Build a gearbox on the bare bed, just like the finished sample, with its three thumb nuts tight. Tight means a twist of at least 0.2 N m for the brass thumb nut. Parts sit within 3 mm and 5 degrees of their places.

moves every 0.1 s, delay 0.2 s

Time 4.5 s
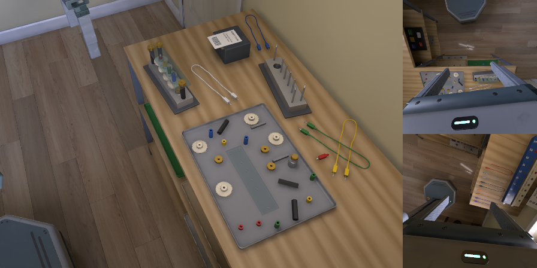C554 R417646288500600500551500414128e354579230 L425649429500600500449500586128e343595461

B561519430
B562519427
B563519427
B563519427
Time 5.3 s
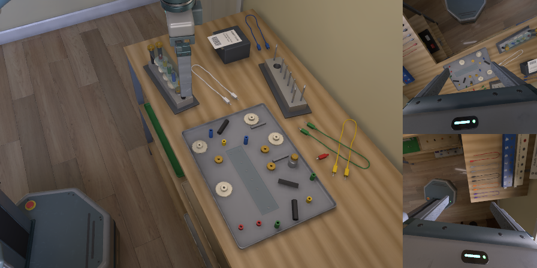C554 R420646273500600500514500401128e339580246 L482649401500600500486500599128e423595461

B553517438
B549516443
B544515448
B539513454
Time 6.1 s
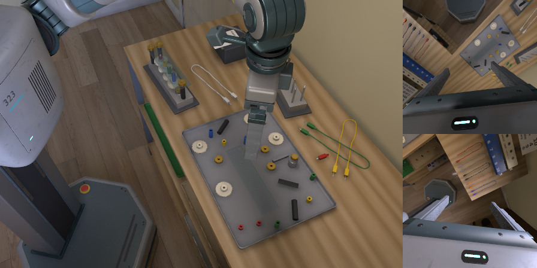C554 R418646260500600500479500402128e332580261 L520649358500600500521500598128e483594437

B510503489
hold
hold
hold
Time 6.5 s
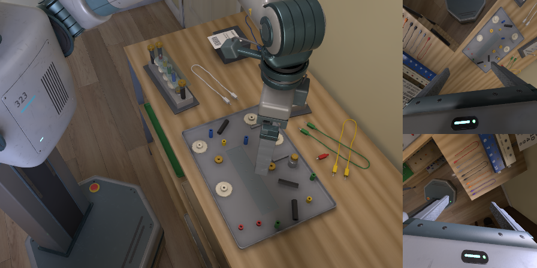C554 R418646258500600500474500403128e332579264 L524649352500600500526500597128e493594430

hold
hold
L502505505500496501500
L503510508500492501500
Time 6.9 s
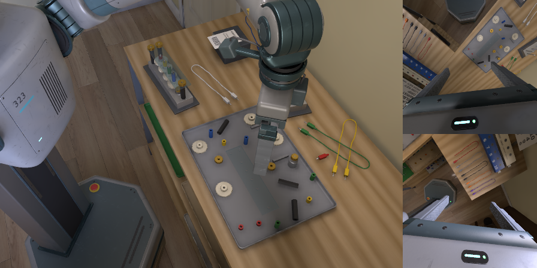C554 R417646258500600500474500403128e332579264 L524649352500600500526500597128e493594430

L504517513500486502500
L507522517500481503500
L509527520499478504500
L510530521499476505500
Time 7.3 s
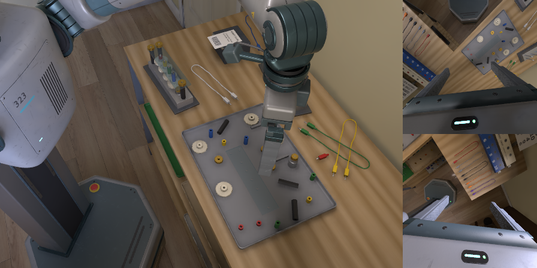C554 R417646258500600500474500403128e332579264 L525652354498600500516500599128e494596432

L511531521499475505500
L510531521499474505460
L510531521499474504460
L510531521499475504460e508514519
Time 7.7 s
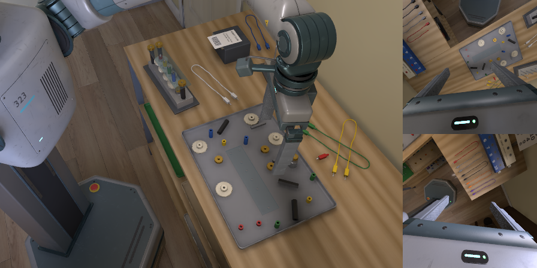C554 R418646258500600500474500403128e332579264 L529662360493600499489501599128e498600438

L510531521498475504460
L511531521498475504460
L511531521498474504481
L511531520497474504500
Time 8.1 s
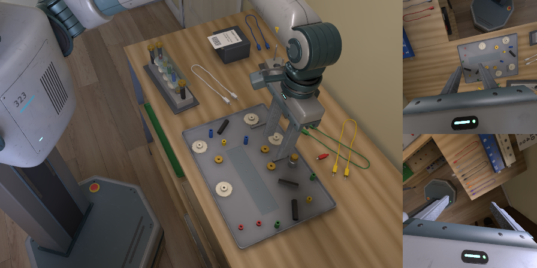C554 R418646258500600500474500403128e332579264 L533673366489599495461501592040e501605445

L512531520497474504500
L512531520497475503500
L511531520497475503500
L512531520496475503500e503515524
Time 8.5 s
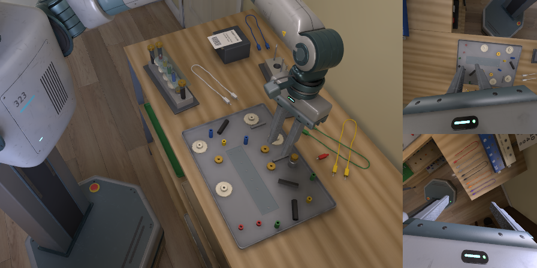C554 R418646258500600500474500403128e332579264 L537682371487599490439500579032e503610453

L512531520496475503500
L512531520496475502500
L513530520496474502500
L513531520495474501500
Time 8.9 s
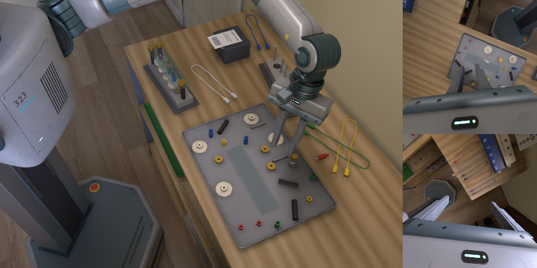C554 R418646258500600500474500403128e332579264 L542694378488598482417500556032e505615461

L513531520495474501500
L513531520495475501500
L514530521495475501500
L514531520495475500500
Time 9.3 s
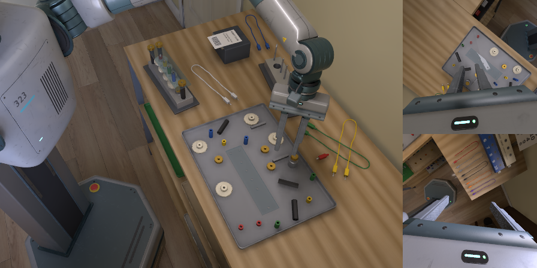C554 R418646258500600500474500403128e332580264 L546703383492596475406500533032e505620470

L514531521495474500500e497510520
L514531520495474500500
L515530521495475499500
L514530521496475499500
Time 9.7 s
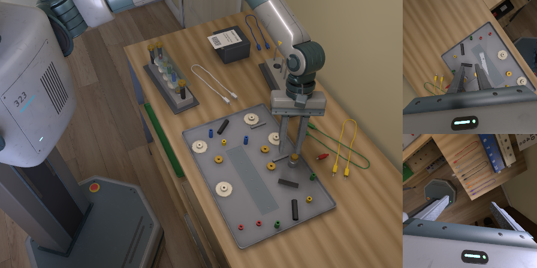C554 R418646258500600500474500403128e332580264 L551714390500595468400500501032e505625477

L515530521496475498500
L514531521496475498500e498517515
L514530521495475498500e498520516
L513529520495476498500e498521515
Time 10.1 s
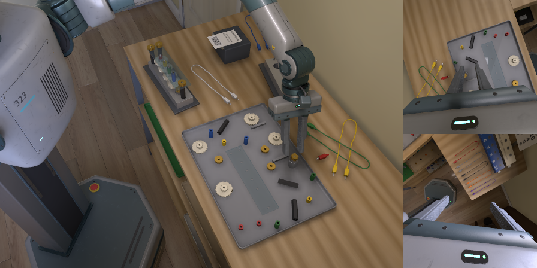C554 R418646258500600500474500403128e332580264 L557725396510593465404500473032e504627482

L511524517496480498500e499517510
L509519514497484499500e500515506
L505511508e500510503
Le501507500
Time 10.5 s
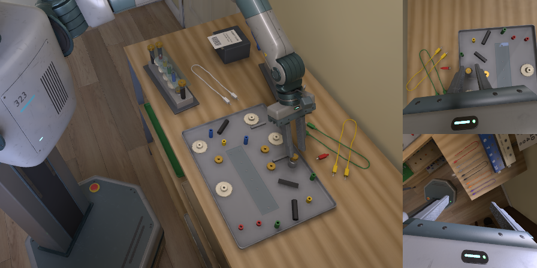C554 R418646258500600500474500403128e332580264 L562734402521591464414500450032e503633487

L500501502500498499500
hold
hold
hold
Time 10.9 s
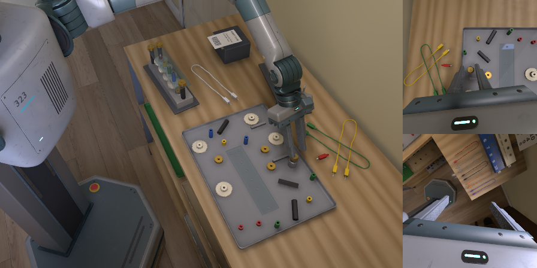C554 R418646258500600500474500403128e332580264 L563736403523591465417500444032e503635489

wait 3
L499499502
hold
hold
L499505501
L499511501
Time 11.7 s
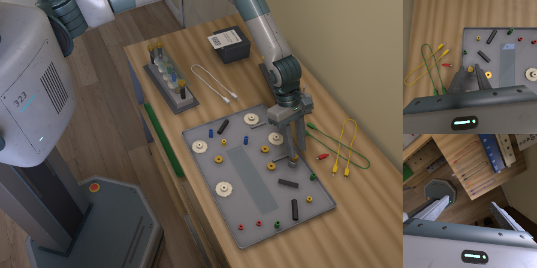C554 R418646258500600500474500403128e332580264 L563736403524591465417500444032e503635489

L499516501
L499516501e502517499
L499514501e501518501
L499511501e501518501
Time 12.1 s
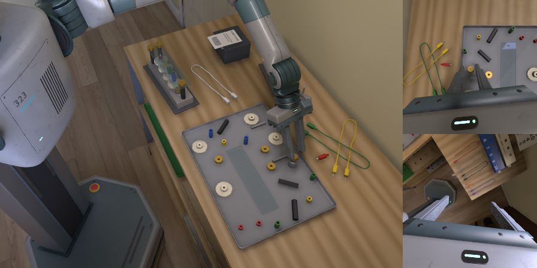C554 R418646258500600500474500403128e332580264 L563739404524591465417500444032e503636488

L500506501e501513500
L499503501e501507499
Le501505499
L499500501500500500468
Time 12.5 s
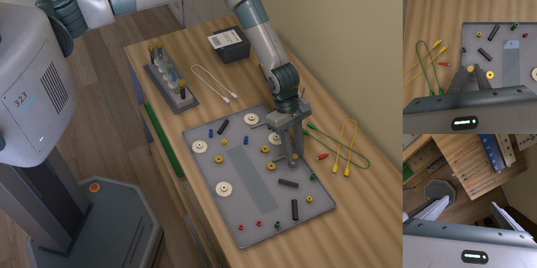C554 R418646258500600500474500403128e332580264 L563743404524591465417500444032e504641489

hold
hold
hold
hold
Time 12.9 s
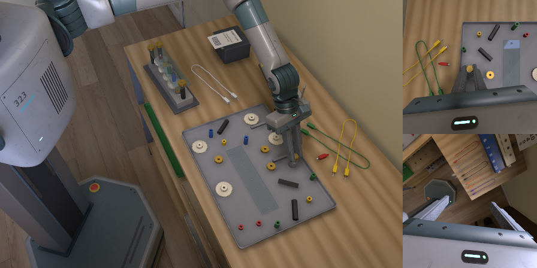C554 R418646258500600500474500403128e332579264 L563743404524591465417500444018e504642489

hold
L499489501
L499477501
L499463503500499500500
L499457507500498500500
L498459520500493500500
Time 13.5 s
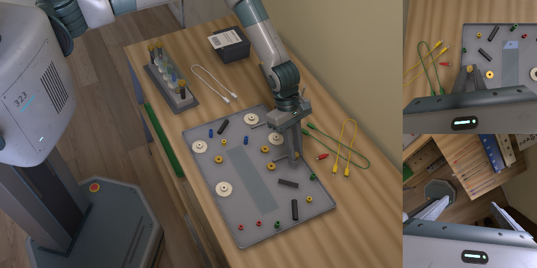C554 R418646258500600500474500403128e332579264 L563740404524591465417500444018e503641490

L498465534500488500500e485477526
L497470549500483500500e480476533
L497471560500480500500e475480540
L496471566500478500500e472492545
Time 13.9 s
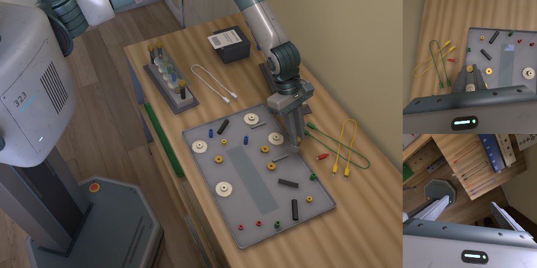C554 R418646258500600500474500403128e332579264 L563727411527591467422500437018e500633496

L496471568500477500500
L496472569500477500500
L497473570500477500500
L496476571500476501500
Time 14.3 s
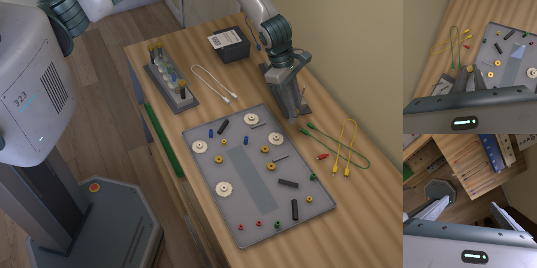C554 R418646258500600500474500403128e332580264 L563718431534591475440500420018e492629510

L496480572500476501500
L495487572500475500500
L495492573501475500500
L495497574501475500500
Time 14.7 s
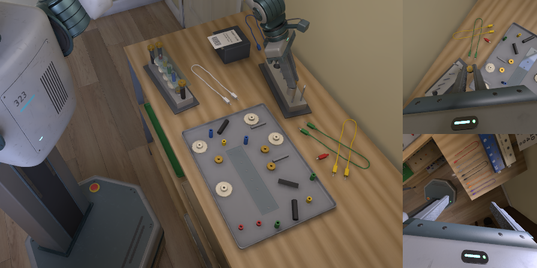C554 R418646258500600500474500403128e332580264 L563711454539591484463499407018e481628524

L495498574501475500500
L495498574500475500500
L494499573500475500500
L494499570500476500500
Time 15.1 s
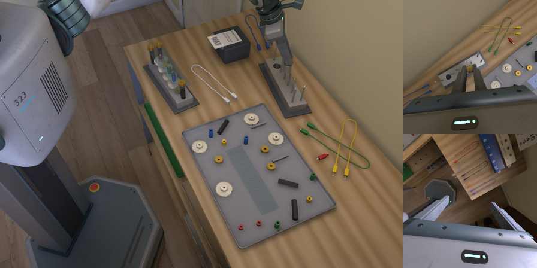C554 R418646259500600500474500403128e332579264 L562710478542591496490500400018e472631534

L494501565501478500500
L495511550501483500500
L496523534501488500500
L497530519
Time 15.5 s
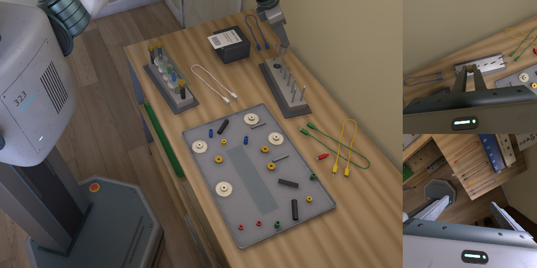C554 R418646259500600500474500403128e333579264 L562710501541591506516499401018e464635541

L499530508
L499520502e505502497
L499510500
hold
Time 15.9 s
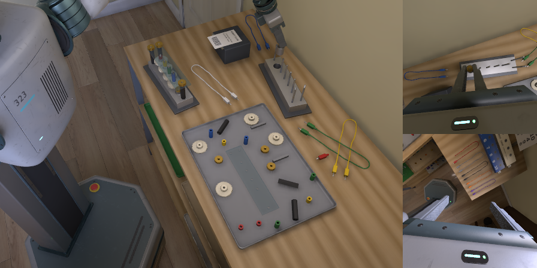C554 R418646259500600500474500403128e333579264 L562720507541591510524500403018e463638542

hold
hold
hold
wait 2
L498499499
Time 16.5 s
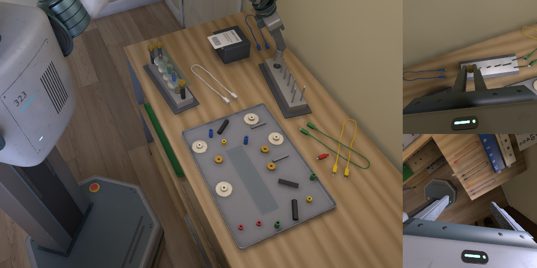C554 R418646259500600500474500403128e333580264 L562721507541591510524500403018e463638542

hold
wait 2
L499504500501500497500
L499509500502499494500
L498516500502499492500e494514505
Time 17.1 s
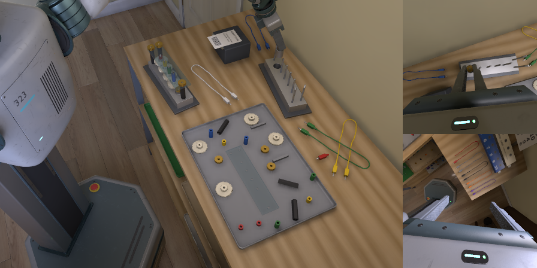C554 R418646259500600500474500403128e333580264 L562721507541591510524500403018e463638542

L498520500502500490500
L498522499502500490500
L497521499502501491500
L497517498502500493500
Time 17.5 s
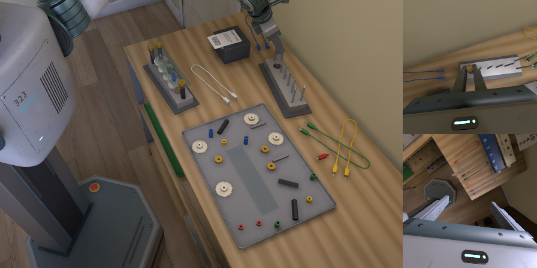C554 R418646259500600500474500403128e333579264 L561726507547587512525500403018e462641543

L497512499502500495500
L498508499501500497500
L499506500
L498504500
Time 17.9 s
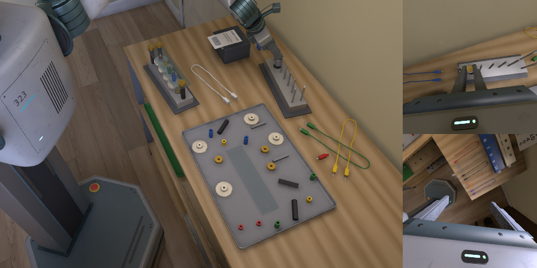C554 R418646259500600500474500403128e333579264 L561732507555583514525500403018e460645544

L497502500
L496501499
L497501499500500501500
L499501500499500505500
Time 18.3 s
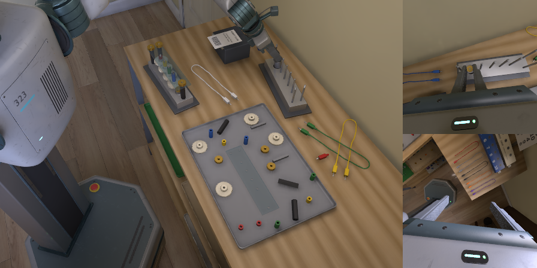C554 R418646259500600500474500403128e333579264 L561734507556582514524500403018e460645544

L502502501497500509500
L504501502496500512500
L505501502496500513500
L504499501498500510500
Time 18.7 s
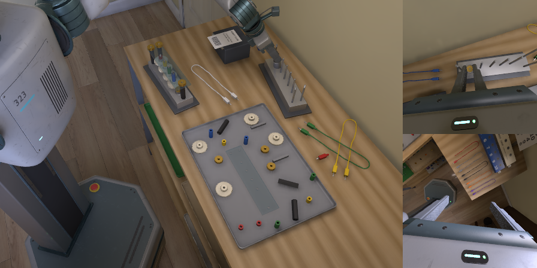C554 R418646259500600500474500403128e333579264 L560735507552584513524500403018e462645544

hold
L500498500
hold
hold
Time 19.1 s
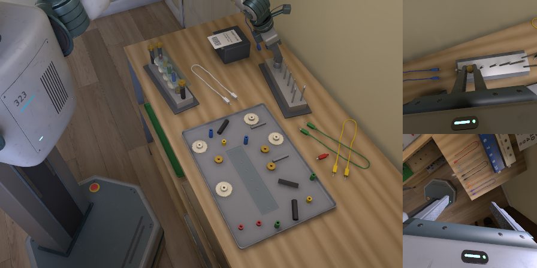C554 R418646259500600500474500403128e333579264 L562736507541591511524500403018e466643541

L499506501
L499514501
L499518501
L499516501
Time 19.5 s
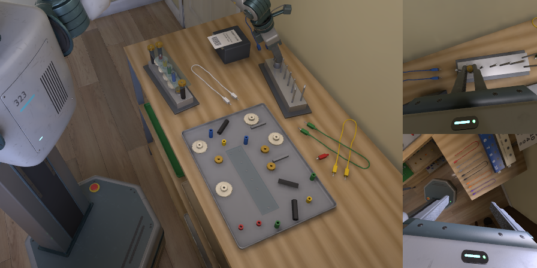C554 R418646259500600500474500403128e333579264 L562737507541591511524500403018e466643540

L499510501500500500500
hold
hold
hold
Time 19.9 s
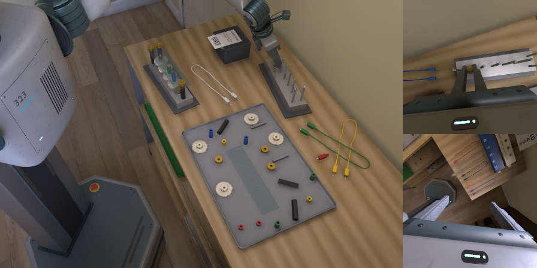C554 R418646258500600500474500403128e333579264 L562742507541591510524500403018e467645540

L499500501500500500510
L499500501500500500507
hold
hold
hold
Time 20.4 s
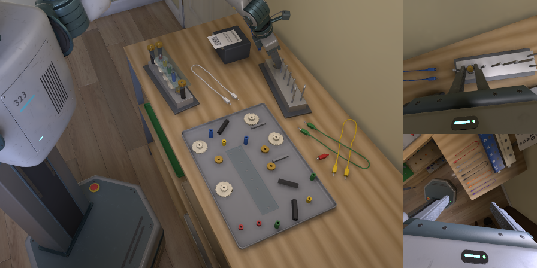C554 R418646259500600500474500403128e333579264 L562742508541591510524500403025e467645540

hold
L499487500
L499474500e496489502
L500456500
L499445499
L497445493
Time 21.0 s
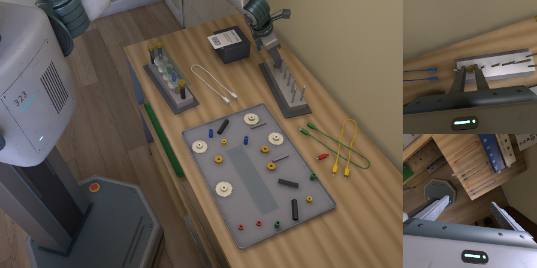C554 R418646259500600500474500403128e333579264 L562739508541591510524500403025e467644540

L495454483
L492471468
L489486453
L486496440e522491484
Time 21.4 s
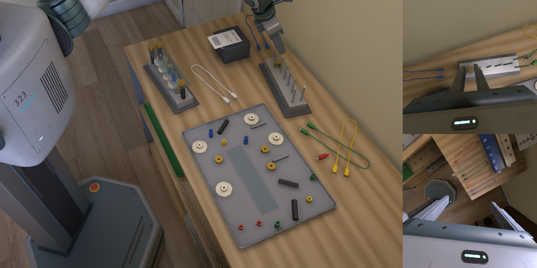C554 R417646259500600500474500403128e333580264 L561723506541591510524500403025e463640542

L484501432e528491479
L482504428e533492474
L482506427500500500508e535493471
L482508427e538495466
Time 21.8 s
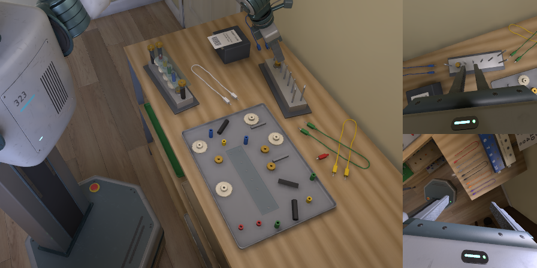C554 R418646259500600500474500403128e333579264 L557720489541591510524500403025e469637538

L482509428e539495462
L482509428e540498458
L482510428e541497452
L482510428
